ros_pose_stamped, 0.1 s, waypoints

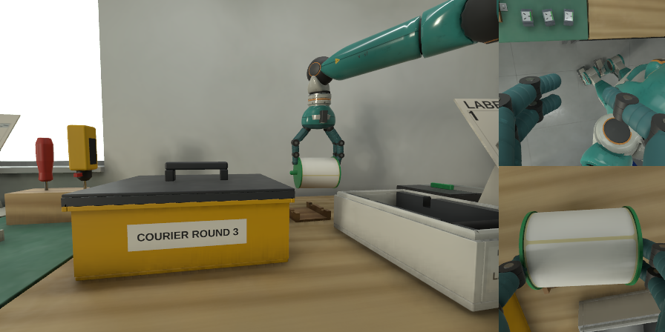R 546 -502 143, 11 -8 -99, -52 -86 1, 99, tips 0 -59 146, 12 57 147, -12 57 147. L 292 269 405, 10 -27 -96, -47 -86 19, 41, tips 0 29 146, 12 -28 147, -12 -28 147. Base. Head -32 3. Camera 170 -48 153, 85 -52 -5, -52 -85 0
right_pose: {position: {x: 0.5458, y: -0.5022, z: 0.1429}, orientation: {x: 0.961, y: -0.267, z: 0.063, w: 0.021}}
right_gripper: {position: 0.0989}
right_thumb: {thumb_x: 0.0000, thumb_y: -0.0587, thumb_z: 0.1458}
right_index: {index_x: 0.0115, index_y: 0.0573, index_z: 0.1466}
right_middle: {middle_x: -0.0115, middle_y: 0.0574, middle_z: 0.1469}
left_pose: {position: {x: 0.2918, y: 0.2688, z: 0.4052}, orientation: {x: 0.961, y: -0.235, z: 0.082, w: 0.120}}
left_gripper: {position: 0.0405}
left_thumb: {thumb_x: 0.0000, thumb_y: 0.0294, thumb_z: 0.1458}
left_index: {index_x: 0.0115, index_y: -0.0281, index_z: 0.1468}
left_middle: {middle_x: -0.0115, middle_y: -0.0283, middle_z: 0.1470}
base: {forward: 0.0000, left: 0.0000, turn_left: 0.000}
head: {pan: -0.550, tilt: 0.051}

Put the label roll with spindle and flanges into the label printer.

right_pose: {position: {x: 0.5228, y: -0.4981, z: 0.1533}, orientation: {x: 0.958, y: -0.278, z: 0.069, w: 0.023}}
right_gripper: {position: 0.0840}
right_thumb: {thumb_x: 0.0000, thumb_y: -0.0095, thumb_z: 0.1379}
right_index: {index_x: 0.0115, index_y: 0.0162, index_z: 0.1427}
right_middle: {middle_x: -0.0115, middle_y: 0.0173, middle_z: 0.1438}
left_pose: {position: {x: 0.2920, y: 0.2694, z: 0.4049}, orientation: {x: 0.961, y: -0.234, z: 0.083, w: 0.123}}
left_gripper: {position: 0.0406}
left_thumb: {thumb_x: 0.0000, thumb_y: 0.0295, thumb_z: 0.1458}
left_index: {index_x: 0.0115, index_y: -0.0282, index_z: 0.1467}
left_middle: {middle_x: -0.0115, middle_y: -0.0284, middle_z: 0.1470}
base: {forward: -0.0001, left: 0.0002, turn_left: 0.001}
head: {pan: -0.544, tilt: 0.052}
